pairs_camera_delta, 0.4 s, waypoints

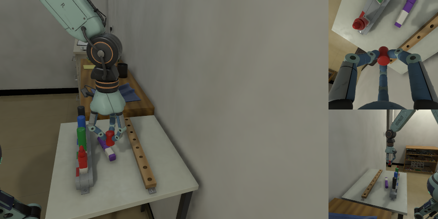R -166 77 574, -9 88 46, 85 -17 50, 19, tips 0 -17 146, 16 9 146, -15 9 146. Base. Camera 519, 11 -88 -46

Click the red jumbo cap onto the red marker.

position x=-72 y=-10 z=-30 rotation rx=-0.1 ry=-0.6 rz=+0.3 grip=-15 thumb thumb_x=+0 thumb_y=+25 thumb_z=-15 index index_x=-30 index_y=-18 index_z=-23 middle middle_x=+31 middle_y=-18 middle_z=-24 | base forward=+0 left=+0 turn_left=+0.0
